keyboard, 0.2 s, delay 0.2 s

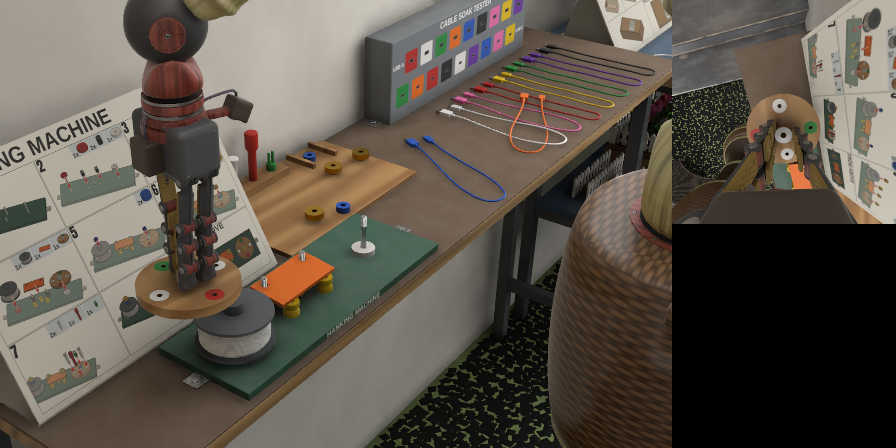R -168 595 931, 0 100 -1, -68 0 74, 23. Base. Camera 761, 0 51 86, 100 0 0

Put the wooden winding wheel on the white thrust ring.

> d27 f1 w38 q1 x23
